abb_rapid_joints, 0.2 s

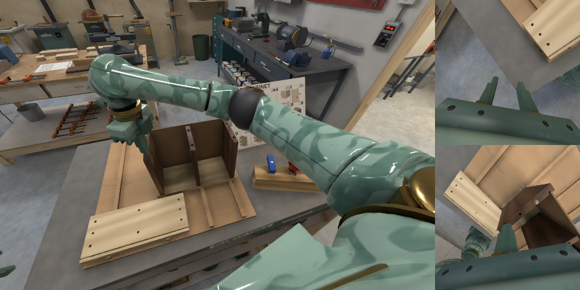R joints 83 9 -71 75 122 -130 64, 502 -24 1127, 1 0 -100, 72 -70 1, 0. L joints 27 70 -38 121 77 -86 3, 426 359 1011, 40 0 -92, -84 -41 -36, 40. Torso joints 439. Base. Head -30 45. Camera 103 -41 1479, 61 -35 -71, -50 -87 0
T_ROB_R: MoveAbsJ [82.7,8.7,-70.9,75.1,122.1,-130.4,64.3], vmax, fine, tool0;
T_ROB_R: g_MoveTo 0.0;
T_ROB_L: MoveAbsJ [27.3,69.9,-37.8,120.8,77.1,-85.7,3.2], vmax, fine, tool0;
T_ROB_L: g_MoveTo 40.1;
Set_torso [438.7];
Set_base [0.0,0.0,0.0];
Set_head [-30.1,45.0];

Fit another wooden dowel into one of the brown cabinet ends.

T_ROB_R: MoveAbsJ [81.6,8.4,-71.2,74.1,121.2,-130.0,63.5], vmax, fine, tool0;
T_ROB_L: MoveAbsJ [27.8,69.6,-37.8,120.4,77.5,-86.2,3.0], vmax, fine, tool0;
Set_torso [437.6];
Set_head [-29.9,45.0];
